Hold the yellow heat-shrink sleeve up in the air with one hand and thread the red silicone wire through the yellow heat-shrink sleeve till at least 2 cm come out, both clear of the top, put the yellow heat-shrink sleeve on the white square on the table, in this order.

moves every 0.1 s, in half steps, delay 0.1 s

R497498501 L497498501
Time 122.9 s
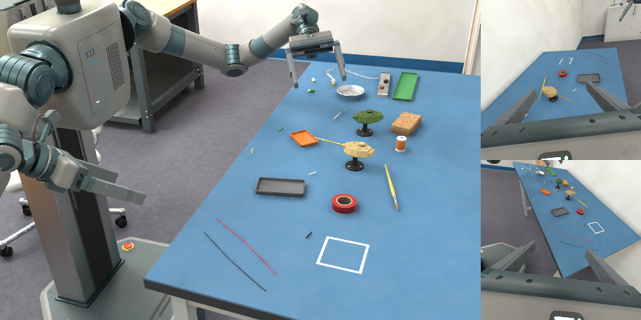C531 R432651474567562541560488421128e335675450 L550647595508546411400509495128e484662692

B501497502
B502488508
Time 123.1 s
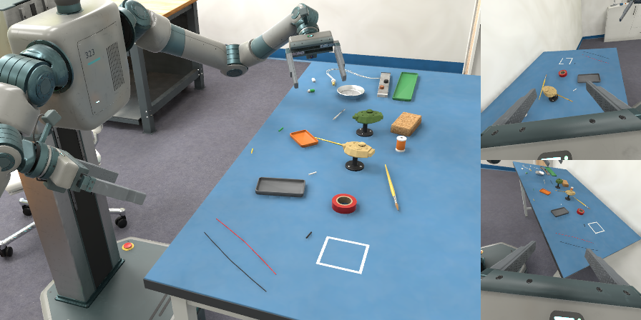C531 R433651474567562541560488421128e335675449 L549647595508546411401509495128e483662692

B505475515
B508462522
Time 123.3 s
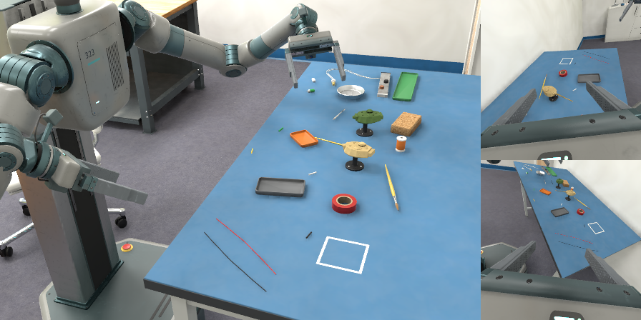C531 R434650471566563542561488422128e338675444 L549647595510545411401508493128e481662690

B511452528
B512445534
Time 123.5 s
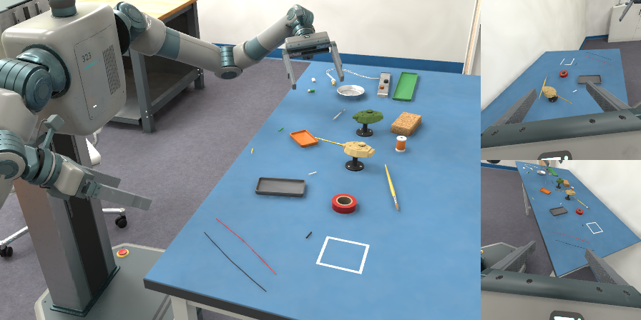C531 R438651463564563545564488424128e342676433 L547647591514546412401509489128e475662684

B514439537
B514436539
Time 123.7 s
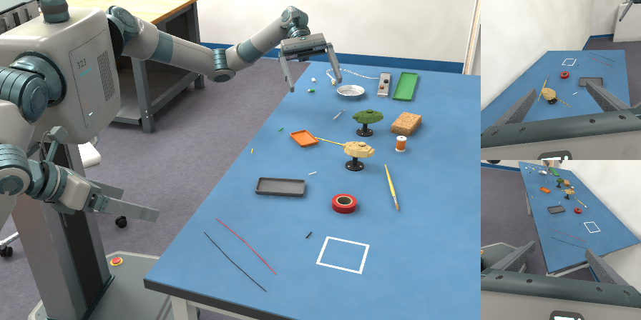C531 R443651454561563548568488428128e349675418 L545647588519546413402509484128e468662677

B515436540
B514439538
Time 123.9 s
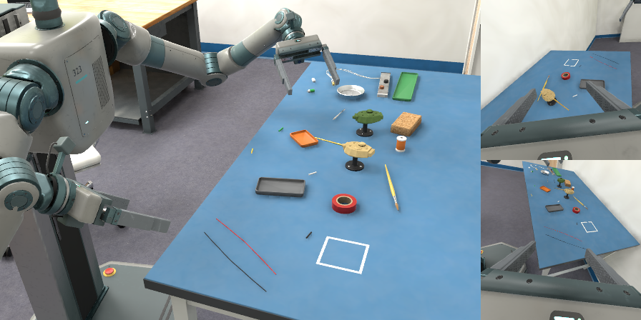C531 R447651447559563551572488431128e353675411 L543647585522546414403509479128e465662673

B513443535
B511451530
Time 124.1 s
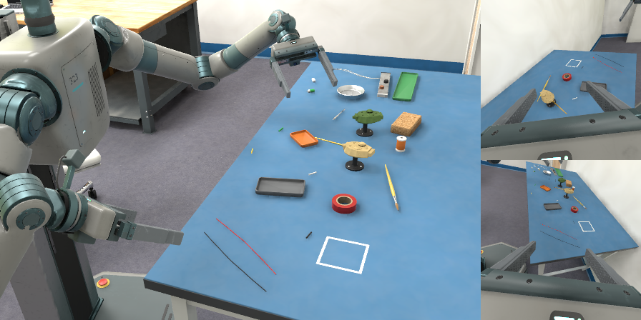C531 R455651435556562555576488436128e366675390 L542647580528546416404509473128e455662661

B509460525
B506471518
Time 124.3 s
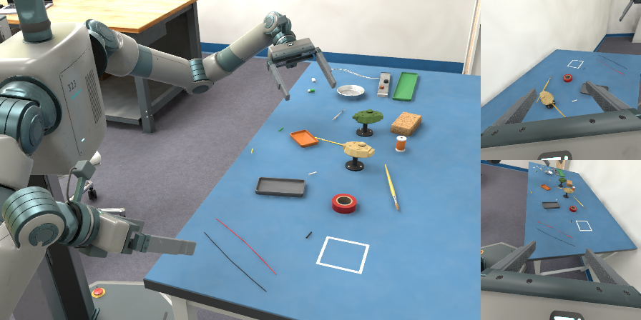C531 R459651431554562557578488438128e369675385 L541647577531546417405509470128e453662657

B503483510
hold
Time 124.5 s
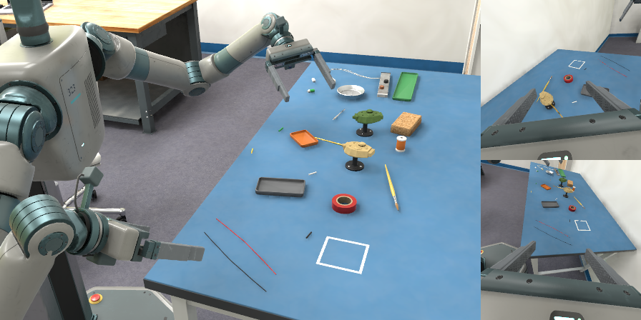C531 R462651427552562558580488441128e375675377 L540647576533546417406509467128e449662652

hold
hold
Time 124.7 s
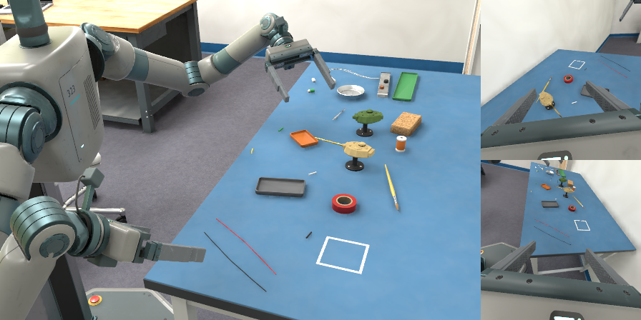C531 R462651428553562558580488441128e375675377 L540647576533546417406509467128e449662652

hold
hold
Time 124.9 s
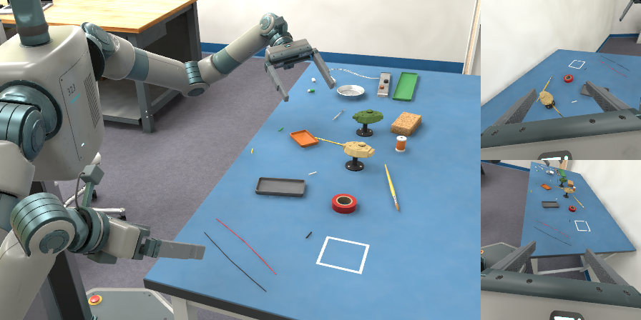C531 R462651428553563558580488441128e375675377 L540647577533546417406509467128e449662652

hold
hold
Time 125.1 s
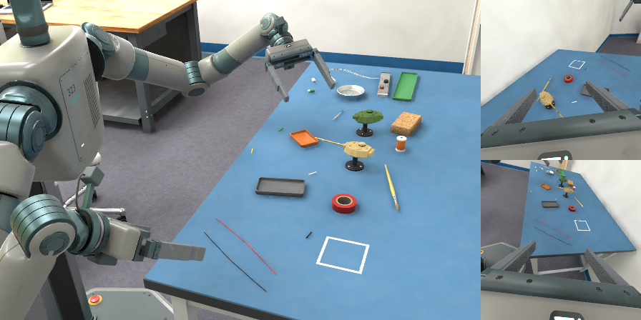C531 R462651427553562558579488440128e375675377 L540647576533546417406509467128e450662652

hold
R509500522500494500460 L484502506500502500460
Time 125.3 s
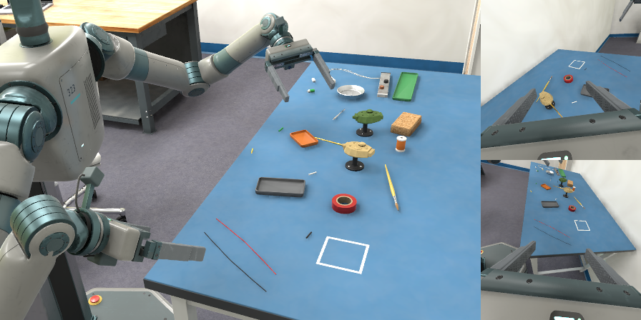C531 R462651427553562558579488440128e375675377 L540647576533546417406509467128e450662652

R523500545503486499460 L471508508500504500460
R537502569505474498460 L453514515499506502460
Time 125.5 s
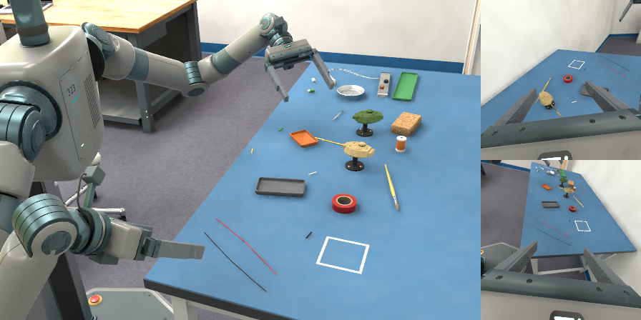C531 R463651430551562559581488443089e377675376 L538647577532546417406509468095e448662653

R545504586507464499460 L439520519499508502460
R548506593509458500460 L429524523499512502460
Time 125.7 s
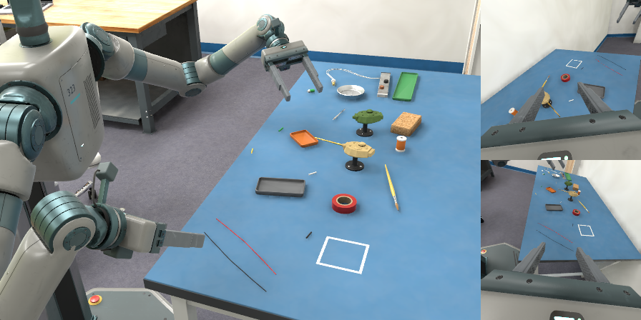C531 R466651435547561563585489448065e380674376 L535648578531546417405508469072e447663653

R546508592509454500472 L424528523499514502465
R543508585511452501500 L424528523498516504500
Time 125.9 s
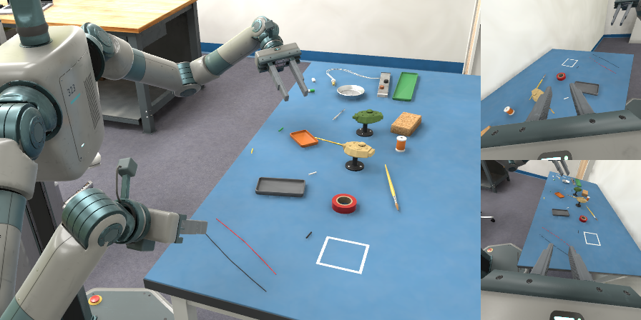C531 R471652445536560572592491462023e391671374 L528651580527546415404508473021e440664657

R540510582511452501500 L427530522500518504500
R539512579511452501500e617514535 L426532524500518504500
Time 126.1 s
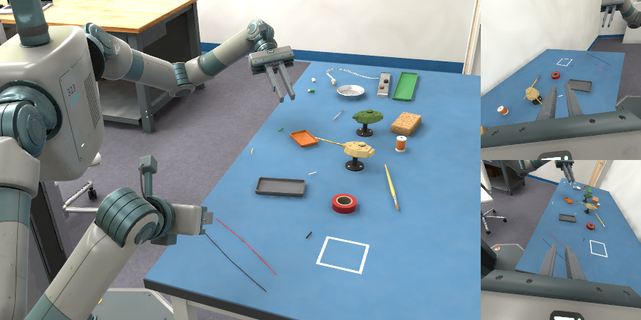C531 R474653450527558577596492472023e395671374 L523653582524546414403507477022e437665658

R537514578511452501500e619520549 L429534523500520504500
R534516577510452503500e620522559 L428536525500520504500
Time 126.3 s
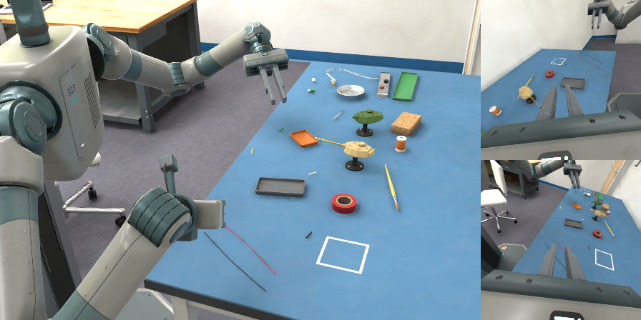C531 R478655458513555582599493489023e410672378 L516657584518546413402505483022e431665661

R533518574510452503500 L432538525500520504500
R533522574509452504500 L432542525500520504500
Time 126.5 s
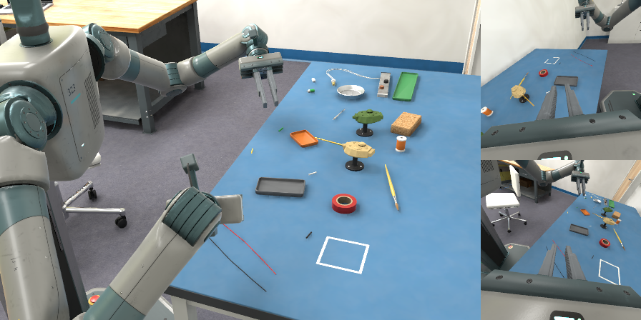C531 R481656464500553585600495503023e420674383 L510660586512546412401504489022e427666663

R531526573507452504500 L435546524500518504500e464514505
R530532575506452505500e603496566 L441552525500518504500
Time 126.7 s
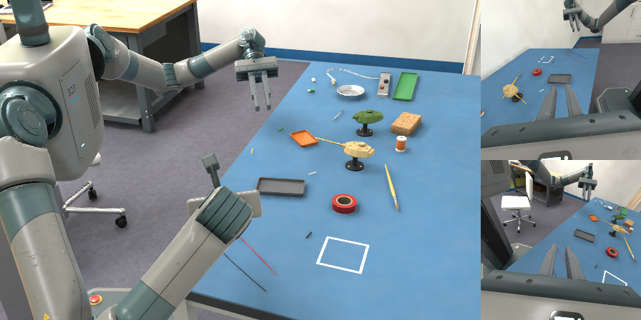C531 R484658471487550586598496517023e429675389 L505664588507546412400503494022e424666664

R528538576506454505500e595480551 L447556523500516504500
R524550574506454505500e587472545 L455562523500516504500
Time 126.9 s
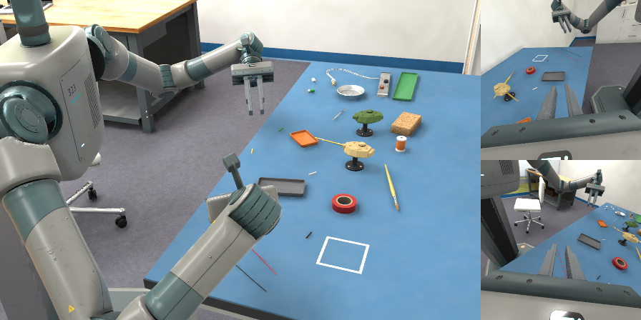C531 R487662477474548584595497531023e438674394 L500669591502546411400502499022e421668664

R519562570506456505500e581470544 L464566520501514503500
R511578563504458506500e569472541 L478568518501512503500
